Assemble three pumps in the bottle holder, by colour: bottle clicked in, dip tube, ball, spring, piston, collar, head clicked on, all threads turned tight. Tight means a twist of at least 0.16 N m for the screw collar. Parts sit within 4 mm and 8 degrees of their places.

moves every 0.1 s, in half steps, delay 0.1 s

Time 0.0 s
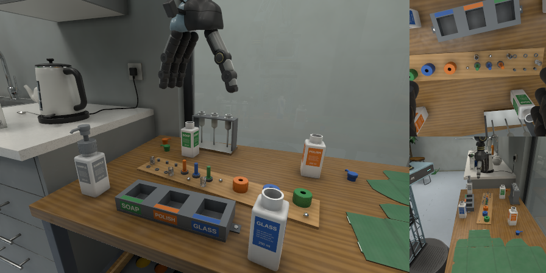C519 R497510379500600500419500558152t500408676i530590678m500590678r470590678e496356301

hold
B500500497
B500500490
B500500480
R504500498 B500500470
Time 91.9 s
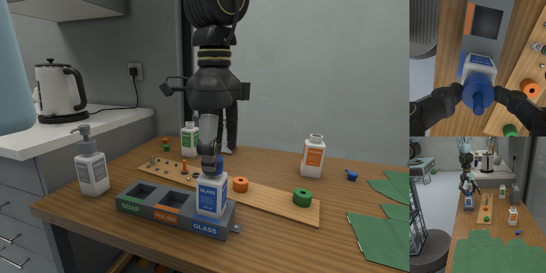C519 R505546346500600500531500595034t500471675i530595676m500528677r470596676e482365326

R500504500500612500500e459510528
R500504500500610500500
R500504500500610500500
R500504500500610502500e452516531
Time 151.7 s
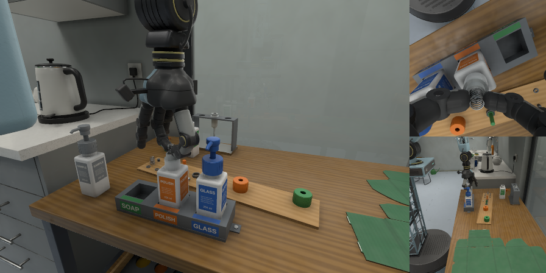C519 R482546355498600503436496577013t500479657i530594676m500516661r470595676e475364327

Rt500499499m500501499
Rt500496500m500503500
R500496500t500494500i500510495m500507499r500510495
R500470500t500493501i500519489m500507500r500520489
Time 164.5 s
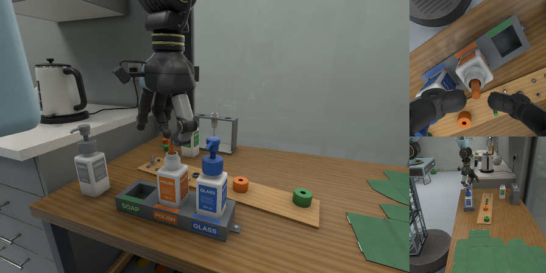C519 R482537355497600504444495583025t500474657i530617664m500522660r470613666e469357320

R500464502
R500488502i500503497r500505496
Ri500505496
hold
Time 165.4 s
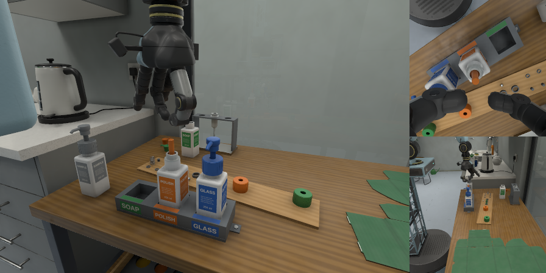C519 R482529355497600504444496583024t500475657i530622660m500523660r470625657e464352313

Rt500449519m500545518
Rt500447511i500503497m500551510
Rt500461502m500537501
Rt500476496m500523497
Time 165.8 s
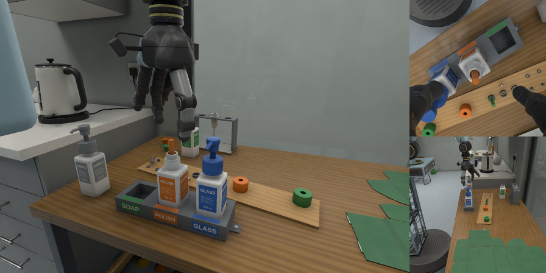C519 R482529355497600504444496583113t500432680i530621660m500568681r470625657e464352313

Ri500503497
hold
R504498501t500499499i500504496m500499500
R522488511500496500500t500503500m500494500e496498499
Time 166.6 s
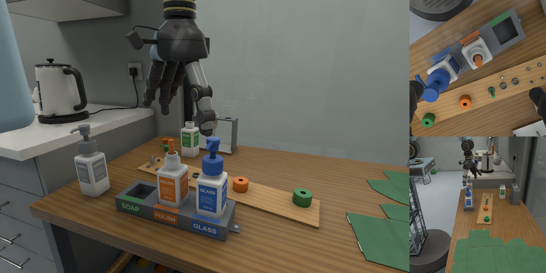C519 R490525359498600503440496580141t500416677i530620662m500580678r470625657e465352312

R583490543500484498500t500508500m500490500
R582510541500486498500t500507500m500490500
R576530538500484498500t500507500m500489500
R561556530500484498500t500507500m500489500
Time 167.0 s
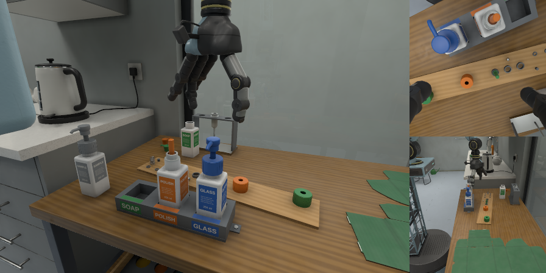C519 R510524368498600502430498572116t500427676i530620662m500566678r470625657e475358319

R543574522500484498500t500508499m500489500
R532586516500484498500t500508499m500489500
R526590517500484498500t500508500m500489500
R526590515500486498500t500509500m500489500
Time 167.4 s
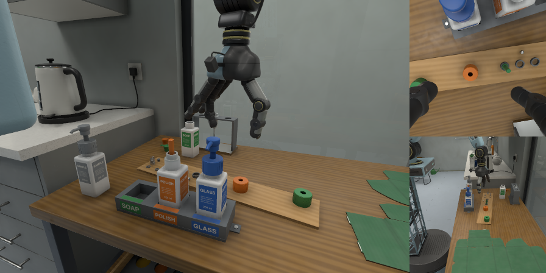C519 R518537373499600501423499564096t500435676i530619662m500554678r470625657e484367327

R526590513500486498500t500509500m500489500e545568548
R526588513502486498500t500510500m500495500e542568545
R524582513502486500500t500509500m500495500e540566539
R519564509500490500500t500509500m500496500e532552530
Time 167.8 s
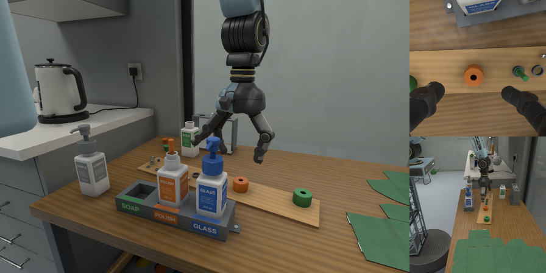C519 R523556376499600500417500555074t500444676i530619662m500542678r470625657e494381338

R515544506500492498500t500510500
R506522503502496498500t500501500m500499500
Rt500503500i500504496m500494499r500499501
Ri500505495m500499500r500499500
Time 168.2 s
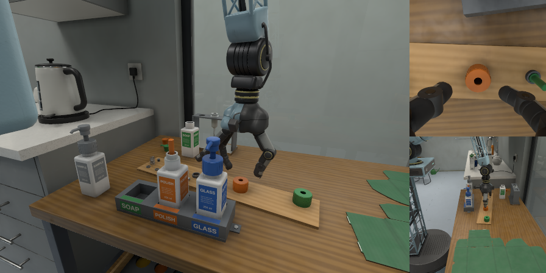C519 R526567377500600500413500550062t500454676i530619662m500539678r470625657e499390343

Rt500505500
Rt500505500r500501499
Rt500501500
R500502500t500503499i500505496m500495499r500504497
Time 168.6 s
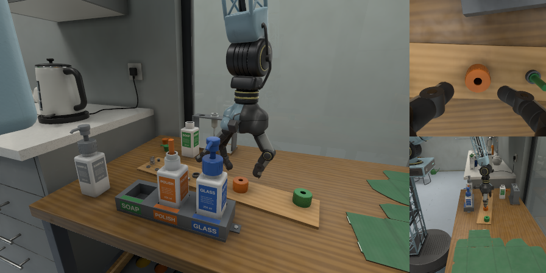C519 R526566377500600500414500550057t500457676i530619662m500537678r470620661e499390342

R498518502t500503500i500506495m500501500r500504497
R498536502t500504500i500504496m500496500r500502498
R500544500t500501501i500503497m500503501
R500540500r500501499
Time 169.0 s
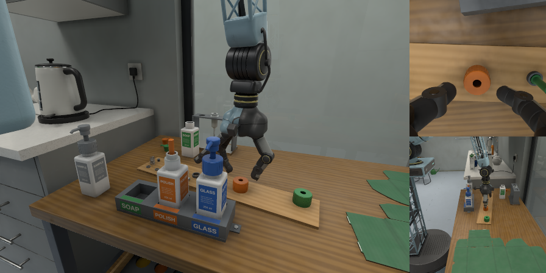C519 R526570377500600500414500550053t500460676i530623659m500536678r470624658e500393344

R500530500r500503497
R500520500
R500510500
hold
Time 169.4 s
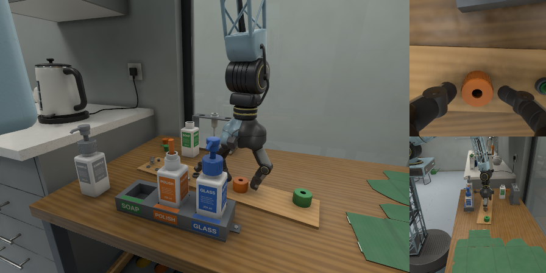C519 R526577377500600500414500550055t500459676i530624657m500538678r470622659e502398347

hold
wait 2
R500502500t500504500m500496500r500502498
Rt500506500m500495500
R500502500m500495500
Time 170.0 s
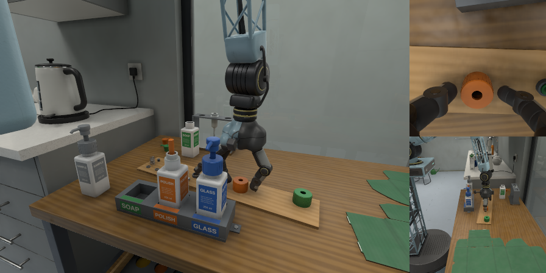C519 R526577377500600500414500550052t500461676i530624657m500536678r470622660e502399347

Rt500506500m500495500r500503497
Rt500506500m500495500
Rt500506500m500495500
Rt500506500m500495500
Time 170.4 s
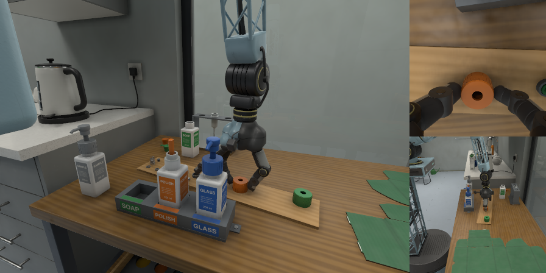C519 R526578378500600500414500550039t500468676i530624657m500530678r470621661e502399347

R500494498t500503499m500496499
R498470498500496500500t500507498i500496504m500489497r500501499
R496440499500488500500t500511496i500493506m500483494r500497502
R491408495500470500500t500512496i500493506m500481494r500494505
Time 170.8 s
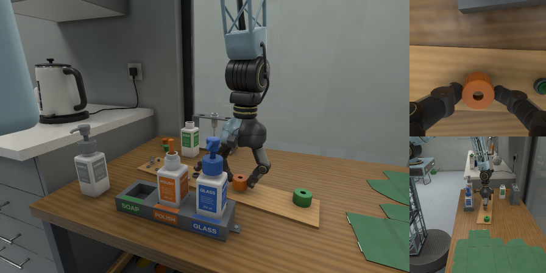C519 R526574377500600500413500549036t500470676i530623659m500529678r470619662e502397346

R487390492500452500500t500513496i500492506m500481494r500494505
R485380490500444500500i500492506r500495503e471408433
R485378490498442500500i500492506r500496503
R481378491498440500500i500492505r500496503
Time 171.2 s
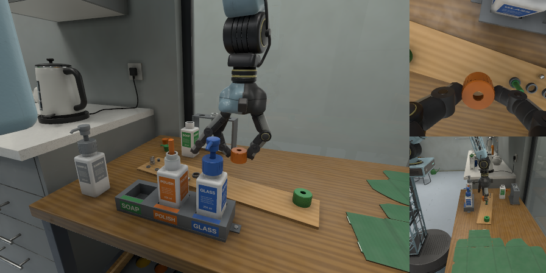C519 R523551376500600501402500517035t500470676i530613667m500528678r470610669e497380334

R478382487498438500500i500492505r500495503
R458394475498434500500r500498501
R435414466498430500500i500494503
R411446454498432500500r500498501
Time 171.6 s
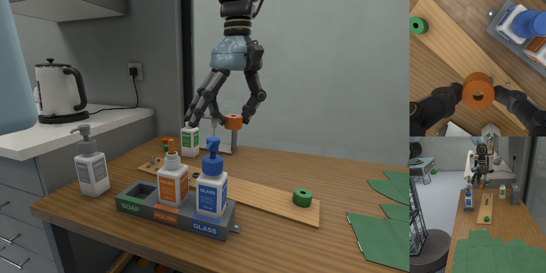C519 R516528372500600500404500472035t500470676i530604672m500528678r470606671e492362317

R398476445498436500500i500496502r500496502
R391494442500438500500i500495502r500495502
R392502444500442502500r500496502
R406514450498450502500i500496502r500495502
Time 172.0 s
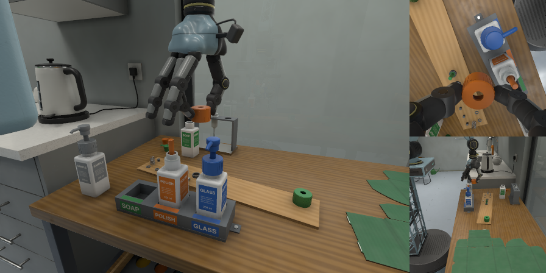C519 R495523361501600501427501431035t500470676i530598675m500528678r470602673e484353306

R426530460498460502500r500494503e478502513
R457544480498478502500e488516534
R483548492e502524546
R500546500500500500500e510526547
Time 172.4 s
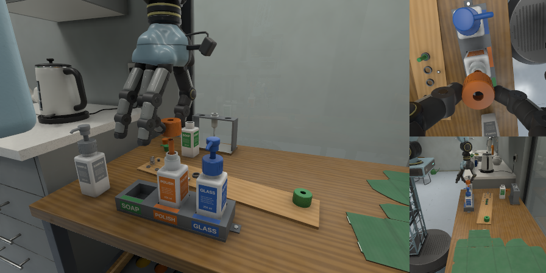C519 R482529354500600500445500416035t500470676i530595676m500528678r470596676e478353308

R504540499e510524541
R500524500e505516524
R500508500e499506508
hold
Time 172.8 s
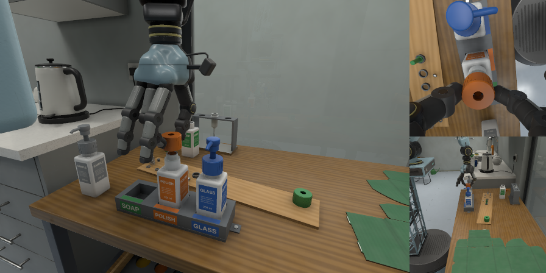C519 R483536354500600500445500416035t500470676i530595676m500528678r470596676e480357316

hold
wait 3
R500506500500500502500
R500510502501500504500
R500510502
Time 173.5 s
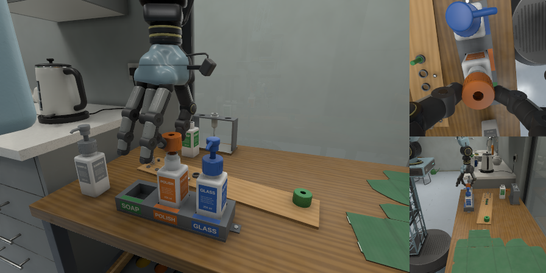C519 R483537354500600500445500416035t500470676i530595676m500528678r470596676e480358316

hold
hold
R498502500
hold
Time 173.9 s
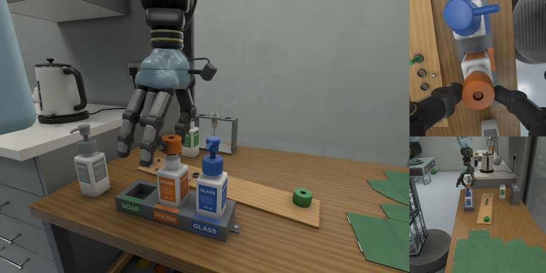C519 R482538354498600500445499416035t500470676i530595676m500528678r470596676e482359317

R498504500
R500504500
R500506500
R500508500
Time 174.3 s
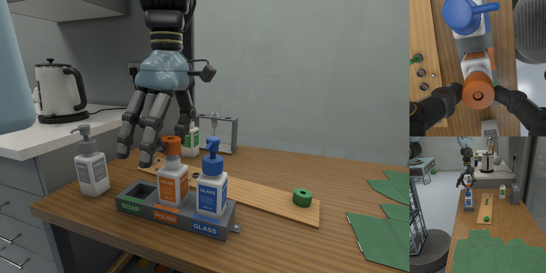C519 R482539354498600500445499416035t500470676i530595676m500528678r470596676e482359318

R500508500
hold
hold
hold
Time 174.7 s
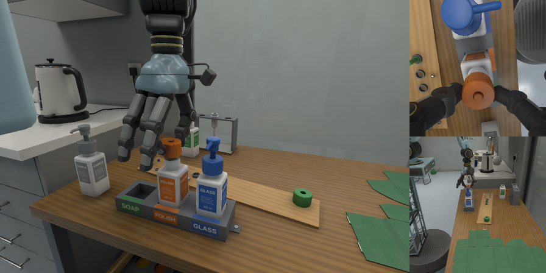C519 R482540355498600500445499416035t500470676i530595676m500528678r470596676e482360319

R503504494513500504500
R507508489523500507500
R508508487521500507500
R501506494
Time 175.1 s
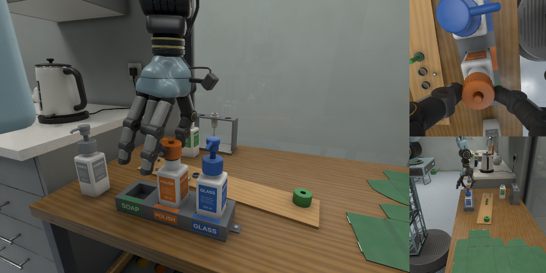C519 R483541353496599510445506417035t500470676i530595676m500528678r470596676e488360316

R498504502504500501500
R497504506500502500500
R499502504492508499500
R499504506483516496500
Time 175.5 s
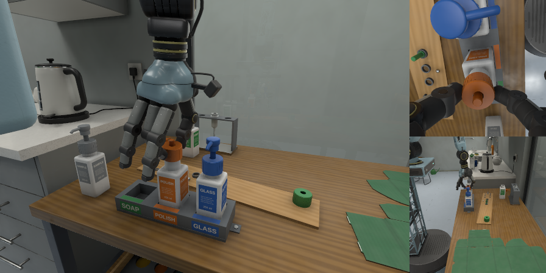C519 R483542354495599512444507417035t500470676i530595676m500528678r470596676e488361317

R497504508481528496500
R497504506483538496500
R500504502490546497500
R500504500496550499500
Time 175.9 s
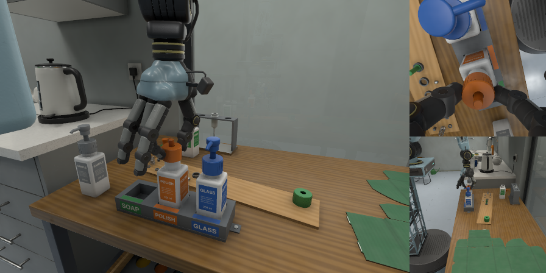C519 R483543355498600501427499431035t500470676i530595676m500528678r470596676e480362323

R500504498500552500500
R500504498500552500500
R502506500500554500500
R500506502500552500500
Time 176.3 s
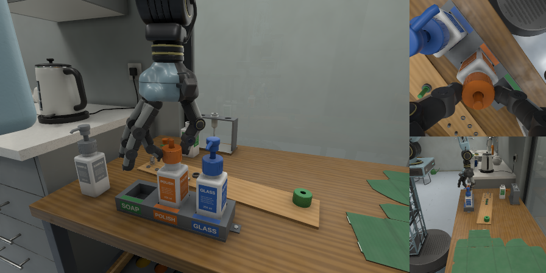C519 R483544354499600501407499463035t500470676i530595676m500528678r470596676e477363325

R500504500500546500500
R500502498500538500500
R500502498500524500500
hold
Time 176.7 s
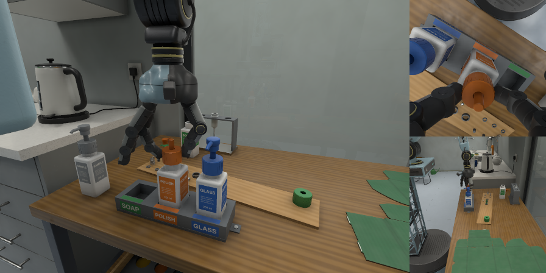C519 R483545355499600501400499491035t500471676i530595676m500528678r470596676e476363326

hold
R500502498500524500500e485502506
R500502498500552500500
R500502498500578500500
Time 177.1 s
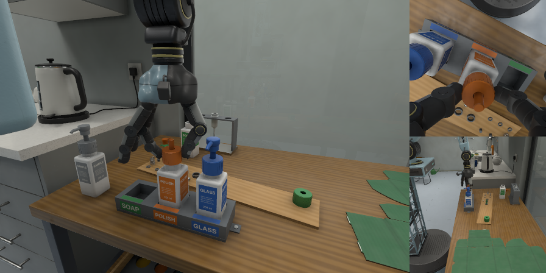C519 R483545355499600501400499502035t500471676i530595676m500529678r470596676e474363326

R500502498500594500500
R500502498500604500500
R500502498500606500500
R500502498500606500500
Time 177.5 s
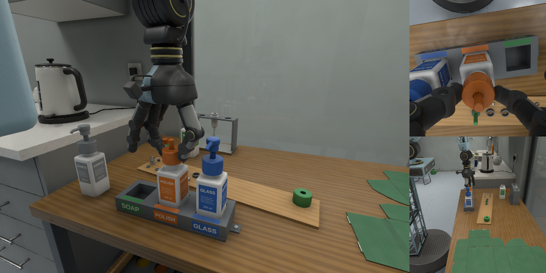C519 R483545354500600502421499561035t500471676i530595676m500528678r470596676e468363328

R500502498500606502500
R498502500500606502500e454508518
R498502500500604500500
R498502500498604500500
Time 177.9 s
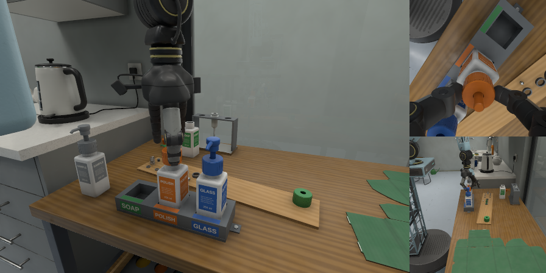C519 R483545354501600501485499599035t500471676i530595676m500528678r470596676e461364331

R500504500500606500500
R500504500500606500500
R498502500500602500500
R498504500500588500500e448518515
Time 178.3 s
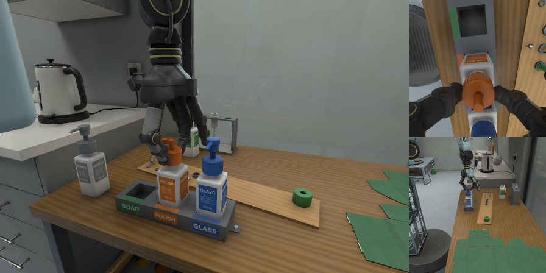C519 R483545354501600500557499582034t500471676i530595676m500528678r470596676e449366334

R500504500500570500500
R500502500500540500500
hold
hold
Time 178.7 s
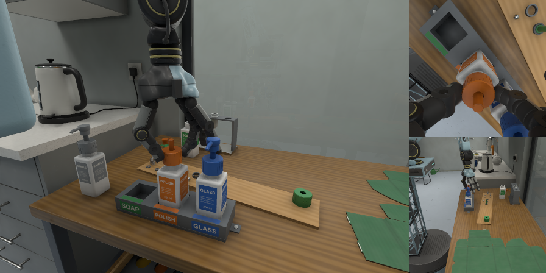C519 R483545354501600499590499544034t500471676i530595676m500528678r470596676e440369337

hold
R500504500t500506498m500490497r500499500
Rt500499500m500499500r500499500
R500504500m500501500r500501500
Rr500501500
Rt500499500m500501500
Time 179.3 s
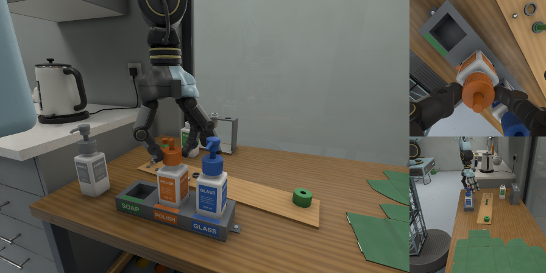C519 R483545354501600499590499543038t500469676i530595676m500530678r470596676e440369337

R500504500500496500500
R500502500500474500500t500494500i500502499m500504500r500502499
R500500500500446500500t500491500i500515492m500508500r500515492
R502498500500418500500t500491500i500518489m500508500r500517490e545486488
R502498500500400500500t500496500i500516490m500503500r500516490
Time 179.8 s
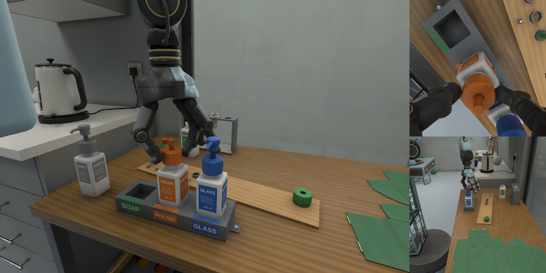C519 R483545354502600499581499559047t500464676i530600674m500534678r470601674e443368336

R502498500500392500500i500515489r500512491
R502498500500392500500i500512491r500511491
R502496500500392502500i500508493m500499500r500508493e550490483
R500496500500394502500i500504496
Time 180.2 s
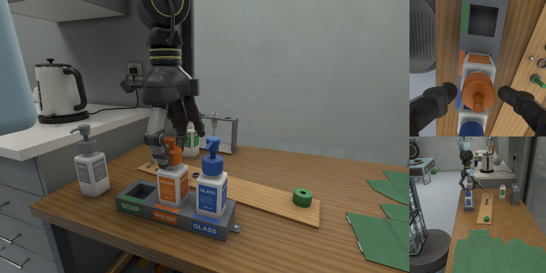C519 R483545354502600500519499598055t500460676i530620661m500538678r470619662e455365332

R500498502500394500500r500503498
R502498502500392498500
R500498500498392500500
R498498500498394500500i500501500
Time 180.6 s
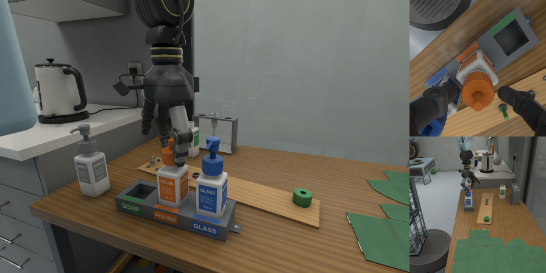C519 R483545355501600501444500583054t500460676i530624657m500537678r470625657e464363329

R500498500500394500500
R500498500500394500500
R500498500500392500500
R500498500500392500500
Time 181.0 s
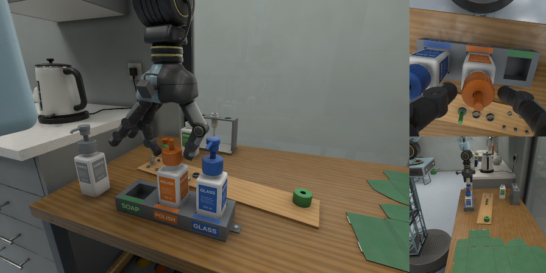C519 R483544354500600500402500520054t500460676i530625656m500537678r470625657e471363327

R500498500500394500500
R500498500500396498500e519498491
R500498500500410498500
R498498500500432500500
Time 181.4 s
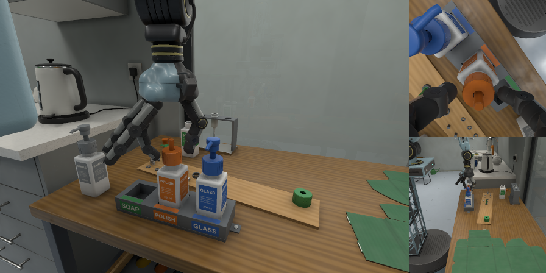C519 R483544355500600500416500445054t500460676i530625657m500537678r470625657e477363325

R500498498500462500500
hold
hold
hold
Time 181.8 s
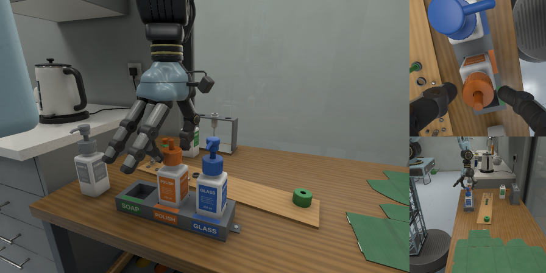C519 R483543354500600500439500421054t500460676i530625657m500537678r470625657e479362323

hold
R500504500t500502500m500498500
R498506502t500505500m500495500
R500506502m500495500
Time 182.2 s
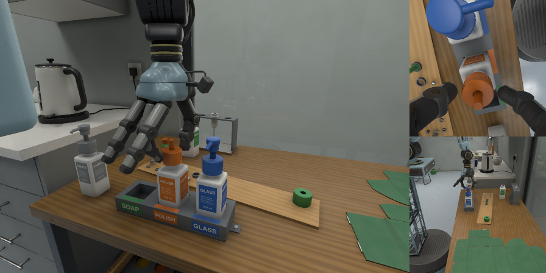C519 R483544354500600500438500421053t500460676i530625657m500537678r470625657e479363324

Rt500505500m500495500
R500502500t500505500m500495500
Rt500505500m500495500
R500502500t500505500m500500499
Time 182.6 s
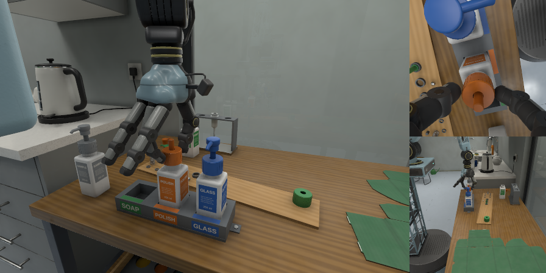C519 R483545355500600500438500422042t500466676i530625657m500532678r470625657e479363325

Rt500502500m500496499
R500502500t500506498i500497503m500488497r500496503
R500502500500504500500t500510497i500493506m500482495r500493506
R500502500500526500500t500511497i500492507m500481495r500493506
R500502500500552500500t500511497i500492506r500492506e483500508
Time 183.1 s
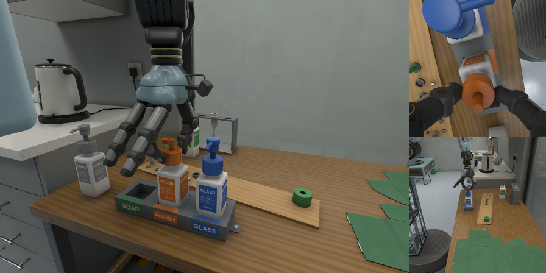C519 R483545355500600500437500422038t500469676i530622659m500530678r470621660e479364325

R500502500500580500500i500492506r500492506
R502502500500598502500i500492506r500492506
R502502500500606502500i500492505r500492505e473502510
R502502500500608500500i500493504r500492505
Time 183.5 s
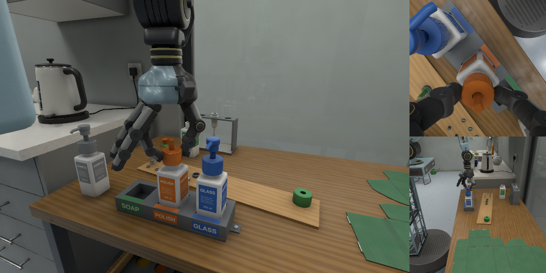C519 R483545355500600500407500463037t500469676i530612667m500529678r470612667e476363326

R500502500500610500500i500496502r500493504
R500502498500610500500i500494503r500493504
R502502498500608502500i500493504r500494503
R500502498500608500500
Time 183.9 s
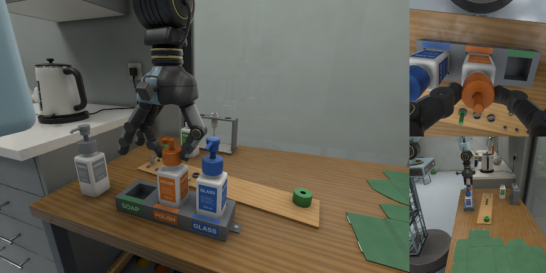C519 R483545355500600500408500540037t500469676i530604672m500529678r470603673e469364328

R500502498500610500500i500495502r500496502
R500504498500610500500
R500504498500608502500e458508518
R500504498500608502500i500498501r500498501
